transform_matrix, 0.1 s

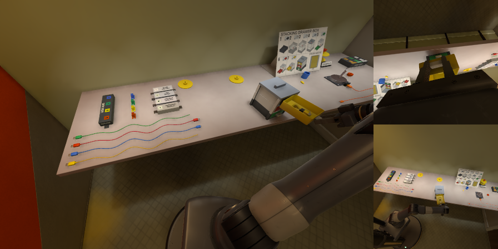R 499 -402 132, 47 36 -81, -61 79 1, 31. Base. Camera 17 159 613, 64 6 -77, 9 -100 0
matrix: -0.641 -0.609 0.468 0.499 -0.487 0.793 0.365 -0.402 -0.593 0.006 -0.805 0.132; gripper: 0.031
base: 0.000 0.000 0.000

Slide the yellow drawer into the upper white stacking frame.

matrix: -0.640 -0.608 0.470 0.503 -0.486 0.794 0.365 -0.402 -0.596 0.005 -0.803 0.129; gripper: 0.001
